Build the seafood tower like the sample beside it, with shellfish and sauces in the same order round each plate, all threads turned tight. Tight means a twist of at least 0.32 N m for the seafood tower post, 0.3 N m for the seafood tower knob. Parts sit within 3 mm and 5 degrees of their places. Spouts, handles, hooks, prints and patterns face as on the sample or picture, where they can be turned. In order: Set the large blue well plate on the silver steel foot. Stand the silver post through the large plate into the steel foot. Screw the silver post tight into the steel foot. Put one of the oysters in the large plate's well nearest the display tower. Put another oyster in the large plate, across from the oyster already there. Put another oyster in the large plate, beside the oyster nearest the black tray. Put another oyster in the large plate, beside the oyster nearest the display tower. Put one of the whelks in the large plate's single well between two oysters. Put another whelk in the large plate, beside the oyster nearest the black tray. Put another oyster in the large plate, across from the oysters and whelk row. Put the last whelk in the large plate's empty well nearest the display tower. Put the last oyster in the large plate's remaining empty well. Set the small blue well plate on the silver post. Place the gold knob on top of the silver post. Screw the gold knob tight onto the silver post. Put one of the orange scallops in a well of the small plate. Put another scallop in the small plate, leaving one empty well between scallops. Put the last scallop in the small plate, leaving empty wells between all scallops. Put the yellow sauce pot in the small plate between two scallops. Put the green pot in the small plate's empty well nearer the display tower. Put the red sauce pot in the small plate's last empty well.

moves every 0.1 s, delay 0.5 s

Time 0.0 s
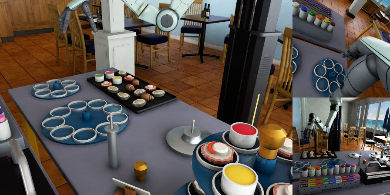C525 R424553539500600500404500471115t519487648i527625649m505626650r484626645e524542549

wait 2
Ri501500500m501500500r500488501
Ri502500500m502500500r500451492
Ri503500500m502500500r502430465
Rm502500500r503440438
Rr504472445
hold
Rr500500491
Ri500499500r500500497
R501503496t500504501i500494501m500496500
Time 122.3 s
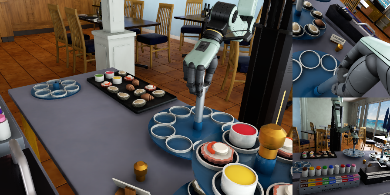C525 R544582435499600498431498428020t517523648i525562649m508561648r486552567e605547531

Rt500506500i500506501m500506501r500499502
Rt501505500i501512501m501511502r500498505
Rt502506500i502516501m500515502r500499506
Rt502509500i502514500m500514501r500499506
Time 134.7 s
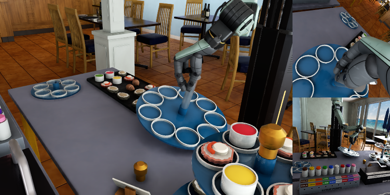C525 R534580441502600499421502561000t520549648i530562650m507561649r486554576e596532502

R502509498
R499509503
R496509507
R494508510
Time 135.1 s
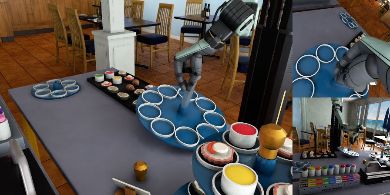C525 R534579441502600500421501561000t520549648i530562650m507561649r486554576e596532502

R494507510
R495505507
R499503502
hold
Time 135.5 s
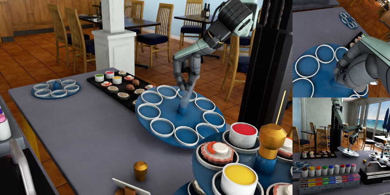C525 R533580442502600500421502561000t520549648i530562650m507561649r486554576e596533503

R504502495
hold
R503502497
R499501502
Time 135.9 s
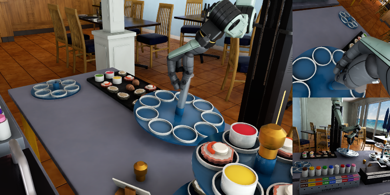C525 R529581448502600498421503561000t520549648i530562650m507561649r486554576e595535508

R495501506
R494501509
R493500511
R492499516r500499498
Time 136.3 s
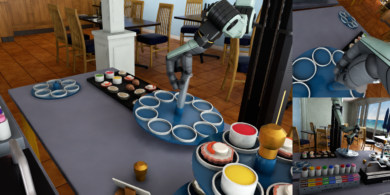C525 R529581448502600498421503561000t520549648i530562650m507561649r486554576e595536509

R491498519r500499498
R491498519r500500498
R491499515
R491499509r499501500
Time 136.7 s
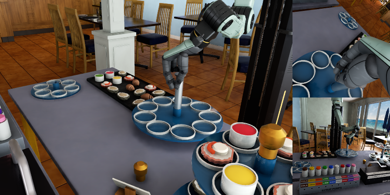C525 R525582450502600498421503561000t520549648i530562650m507561649r486552577e594536510

R492497500
R492493492
R492490488
R492487488
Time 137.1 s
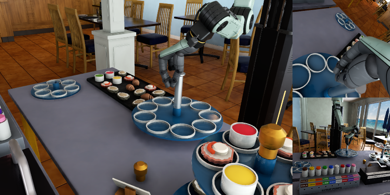C525 R522582455500600501422500562000t520549648i530562650m507561649r487549573e593537512

R492483489
R494484493
R497486496
R499492498
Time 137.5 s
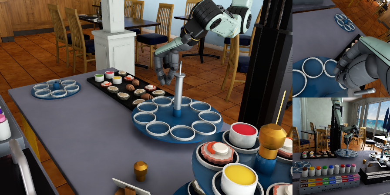C525 R518580456500600499422500562000t520549648i530562650m507561649r486550573e591536512

R499497500
hold
hold
R500493500500499500500
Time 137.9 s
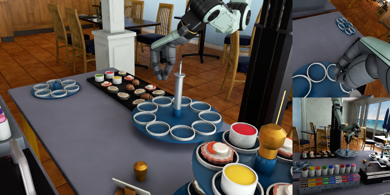C525 R515575452500600499422500562000t520549648i530562650m507561649r486550573e588532507

R501484500500496500500t500493501i501507502m501509501r500499502
R504479502500491500500t500476501i502524502m501526502r500499505
R506480503500487500500t500466501i502534501m500530501r500499506
R506482504500484500500t500472499i500528499m500521499
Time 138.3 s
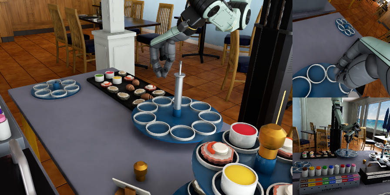C525 R514572451500600499421500562000t520549648i530562650m507561649r486550573e588531506

R507486504500482500500t500484499i499516498m500516499
R507489504500481500500r500500501
R507490504500481500500m500506500
R507491504500482500500
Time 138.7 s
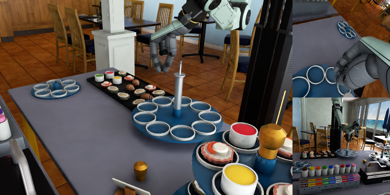C525 R515566452500600499417500556009t520542649i531570651m508571651r486549575e588532507

R507492504500482500500
R507493504500481500500
R507495504500481500500
R507495504500482500500
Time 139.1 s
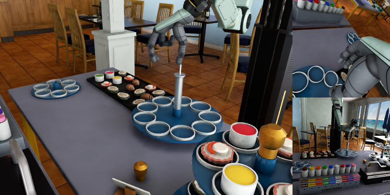C525 R518559453500600499405500532064t519514649i531598650m508597650r486548579e592537513

R507496504500482500500
R507497504500482499500
R506498503500481499500
R506499503500481500500
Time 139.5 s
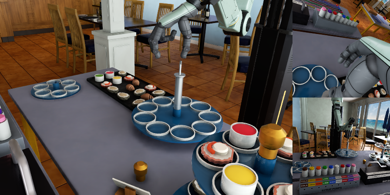C525 R521555455500600500400500503066t519513649i531599650m508599650r486548580e595541520

R507500504500482500500
R507500504499482500500
R507502505499482500500
R507504504500482500500
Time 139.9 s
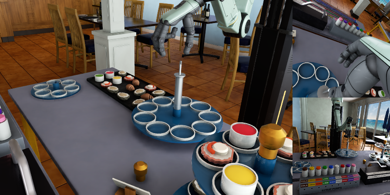C525 R524554456500600500402500478066t519513649i531599650m508599650r486548580e596544525

R506505503500484500500
R504508502500489499500
R503509501500493499500
R501506501
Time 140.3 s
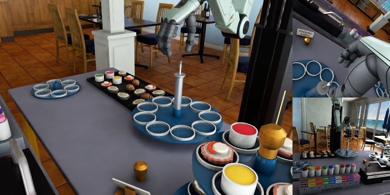C525 R527553458500600500415500447066t519513649i531599650m508599650r486548580e597545530

hold
hold
hold
R500507500t500505500i500496500m500496500
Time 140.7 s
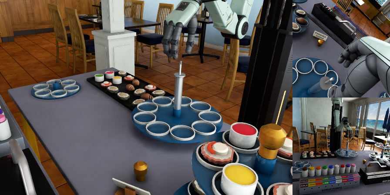C525 R530556460500600500430500429066t519513649i531599650m508599650r486548580e598547534

R500516500t500506500i500495500m500495500
R500527500t500506500i500495500m500495500
R500535500t500504500i500495500m500495500
R500536500t500504500i500495500m500495500
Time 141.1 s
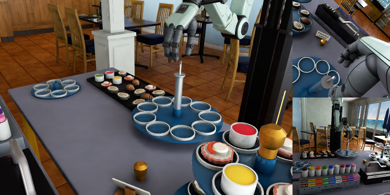C525 R530557460500600500432500427066t519513649i531599650m508599650r486548580e599547535

R500532500i500495500m500495500
R501524500t500504500i500495500m500495500
R500516500t500504500i500495500m500495500
R500508500t500504500i500495500m500495500
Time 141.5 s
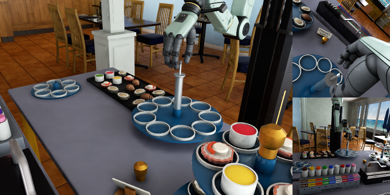C525 R530566460501600500432501427055t520519649i531594650m508594650r486548580e601548538

Rt500504500i500495500m500495500
Rt500504500i500495500m500495500
Rt500504500i500495500m500495500
Rt500504500i500495500m500495500
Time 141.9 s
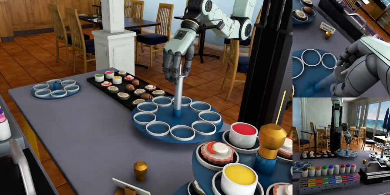C525 R530578460501600500432501427046t520522649i531588650m508588650r486548580e605549541

Rt500504500i500495500m500494500
Rt499505500i500495500m500494500
Rt499505500i500495500m500494500
Rt499500500i500495500m500494500
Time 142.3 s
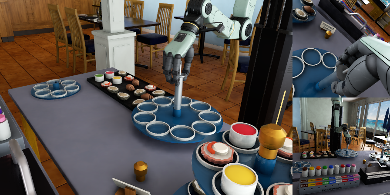C525 R530580460500600500432500427034t520528649i531581650m508581650r486548580e606550542

Ri499497500m500499499
Rt501508498i499497499m500496498r500500499
Rt501516496i499495498m500494497r500500496
Rt502521494i499493497m499491496
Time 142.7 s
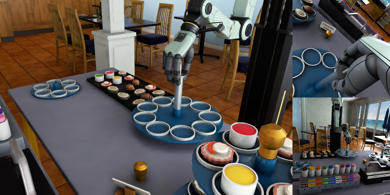C525 R530580460500600500431500427023t520532649i531575650m508574650r486548580e606550542

Rt501514497i499495498m499494497r500500496
Rr500500497
Rt501512497r500500497
Rr500501497
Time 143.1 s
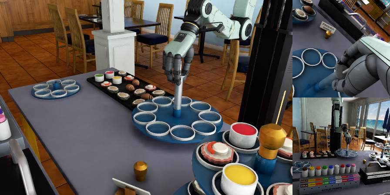C525 R530580460500600500431500427021t520532649i531573650m508573650r486548579e606550542

hold
Rr500501497
hold
R499499500r500501497
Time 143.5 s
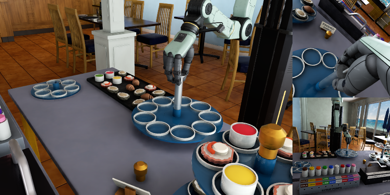C525 R530580460500600500432500427020t520534648i531573650m508573650r486548574e606550542

hold
Rt501514497m500493498r500501498
Rt501515496i499493498m500493497r500501499
Rt501517496i499492498m500492497r500501499
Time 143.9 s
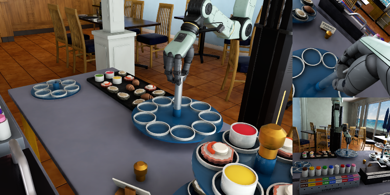C525 R530580460500600500432500427020t520534648i531573650m508573650r486550571e606550542

Rt501518495m500491496
R499498500t502528491i498487496m499487494
Rt504537485i497483493m499482491r500500501
R499497499t504538485i496482493
Rt504538485i496482493m499482491r499500500
R499496499r500500499
R499494499
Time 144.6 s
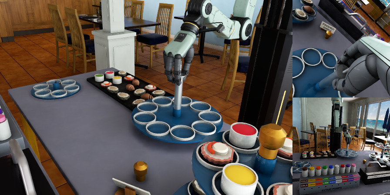C525 R530580460500600500432500427019t520534648i531572650m508572650r486552567e606550542

R498493499500500500500
R498490500
R498488500
R498485499
R498482499
R498480499
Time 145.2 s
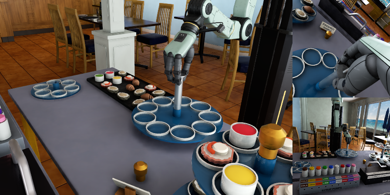C525 R531580460500600500432500427018t519535648i531572650m507572650r486552567e606550542

R498479499
R499478500
hold
hold
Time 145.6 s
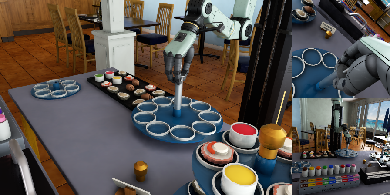C525 R531580460500600500432500427018t519535648i531573650m507572650r486551567e606550543

R502482501
hold
hold
hold
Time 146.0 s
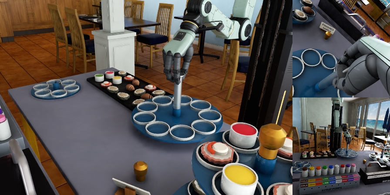C525 R530579459500600500432500427018t520536648i531574650m507573651r486551567e606550542

R502482499
R503481497
R504481494500499500500
R505469491
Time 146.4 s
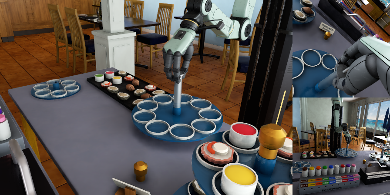C525 R530578459500600500432500427018t520536648i531574650m507573651r486551567e605550542

R507469488500498500500
R508475485
R509484485500498500500
R508484482499497500500
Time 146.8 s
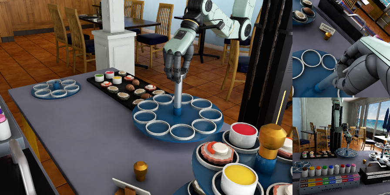C525 R530578458500600500432500427018t520536648i531574650m507573651r486551567e605549541

R509483482499498500500
R509483482499498500500
R509482482499498501500
R509481482499498501500
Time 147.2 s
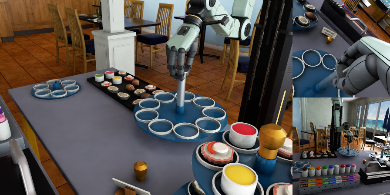C525 R532574453501600501433501426018t520536648i531574651m506573651r486551567e603548537

R508482484500498500500
R507482486500498500500
R506482488499498500500
R506482491
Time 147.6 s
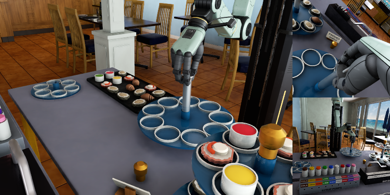C525 R536574444501600500436501423018t520536648i531574651m506573651r486551567e602547534

R505483494499499500500
R503484497
R501486499
R501487501
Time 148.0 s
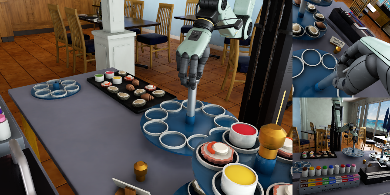C525 R539574436500600501438501421018t520536648i531574651m506573651r486551567e601546529

R501487502
R501486502
R501486501
R501486501
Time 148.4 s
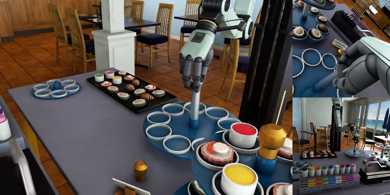C525 R541575433500600500440500420018t520536648i531574651m506573651r486551567e601545527

R501486501
R501486501
R501487502500500500500
R501488502
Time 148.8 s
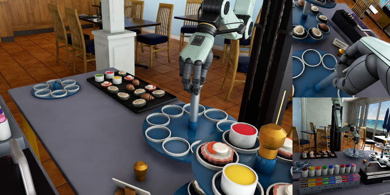C525 R541577432501600500440501420018t520536648i531574651m506573651r486551567e601546528

R501489502
R501491501
R500491501
R500492501
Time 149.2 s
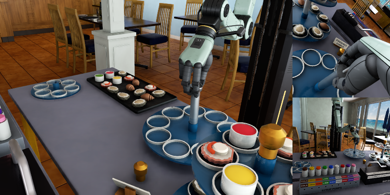C525 R541579432501600500440500420018t520536648i531574651m506573651r486551567e602546528

hold
hold
R501487501
hold
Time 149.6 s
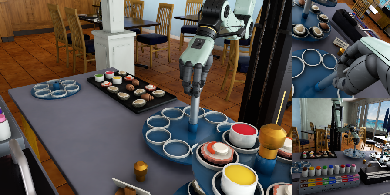C525 R541579432500600500440500420018t520536648i531574651m506573651r486551567e602546528

R500487501500500500500
hold
hold
hold
hold
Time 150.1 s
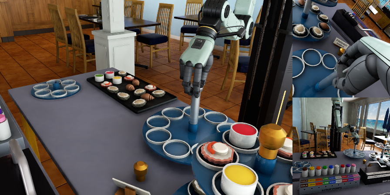C525 R541579433500600500440500420018t520536648i531574651m506573651r486551567e602546529

R501486502
hold
hold
hold
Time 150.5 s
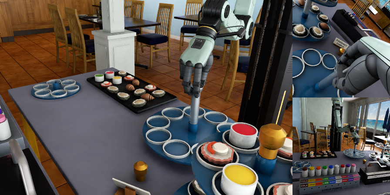C525 R541579433500600500440500420018t520536648i531574651m506573651r486551567e602546529

R501498502500500500500t502525492i498486496m500487494
Rt500506499i500497499m500497499
Rt500501500i500501500m500501500
Rt500501499i500502500m500502500
Rt500502499m500502500
Ri500502500m500503500
Rt499504498i500504500m500504500
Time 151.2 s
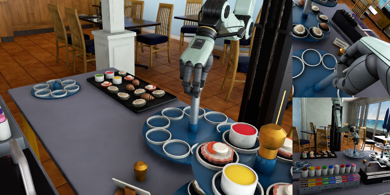C525 R541579432499600499440499420018t520535649i531573650m506572650r486551567e602546529

Rt498502498i500508499m500508499r500498504
Rt498498498i500510499m501510499r500499506
Rt498496499i500510500m501511500r500499506
Rt498496499m501507500r500499507
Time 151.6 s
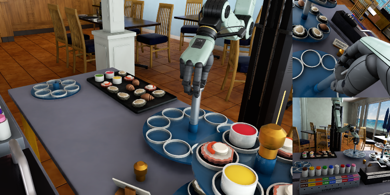C525 R541579432499600498440498420026t521528650i531574651m506573651r486551567e602546529

Rt498497500i500503500m501503500r500499506
Rt500499501r500499505
R501502501t501501501
hold
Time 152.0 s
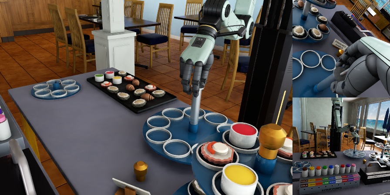C525 R541578432499600498440498420037t520526649i531582650m507582650r486550571e602546529

hold
Rt500501500
hold
hold
